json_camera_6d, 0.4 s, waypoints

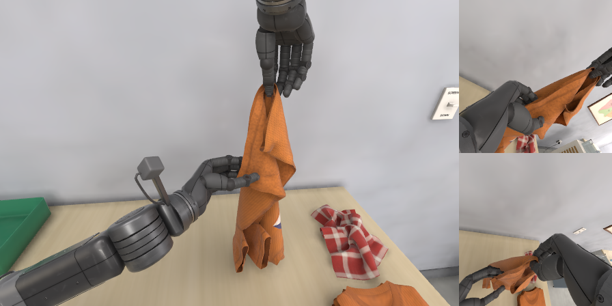R 72 -111 394, 0 87 49, 42 -44 79, 0, tips 16 46 122, 19 60 126, 4 53 125, -13 50 122, -27 52 110. L 38 36 446, 97 -11 22, 24 47 -85, 25, tips 15 -27 124, 21 -67 125, 4 -67 125, -12 -67 121, -27 -69 109. Base. Head -6 26. Camera 591, 1 -87 -49
{"right": {"position": [0.072, -0.111, 0.394], "rotation": [-0.907, -0.207, 0.366, 0.420, -0.441, 0.793], "gripper": 0.000, "thumb": [0.016, 0.046, 0.122], "index": [0.019, 0.060, 0.126], "middle": [0.004, 0.053, 0.125], "ring": [-0.013, 0.050, 0.122], "little": [-0.027, 0.052, 0.110]}, "left": {"position": [0.038, 0.036, 0.446], "rotation": [0.011, -0.876, -0.482, 0.242, 0.470, -0.849], "gripper": 0.025, "thumb": [0.015, -0.027, 0.124], "index": [0.021, -0.067, 0.125], "middle": [0.004, -0.067, 0.125], "ring": [-0.012, -0.067, 0.121], "little": [-0.027, -0.069, 0.109]}, "base": [0.000, 0.000, 0.000], "head": [-0.101, 0.451]}

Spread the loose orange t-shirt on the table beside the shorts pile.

{"right": {"position": [0.072, -0.111, 0.394], "rotation": [-0.908, -0.206, 0.366, 0.420, -0.441, 0.793], "gripper": 0.001, "thumb": [0.019, 0.067, 0.111], "index": [0.020, 0.040, 0.118], "middle": [0.004, 0.047, 0.121], "ring": [-0.013, 0.050, 0.122], "little": [-0.027, 0.052, 0.110]}, "left": {"position": [0.040, 0.036, 0.446], "rotation": [0.010, -0.876, -0.482, 0.242, 0.470, -0.849], "gripper": 0.025, "thumb": [0.015, -0.027, 0.124], "index": [0.021, -0.067, 0.125], "middle": [0.004, -0.067, 0.125], "ring": [-0.012, -0.067, 0.121], "little": [-0.027, -0.069, 0.109]}, "base": [0.000, 0.000, 0.000], "head": [-0.101, 0.451]}
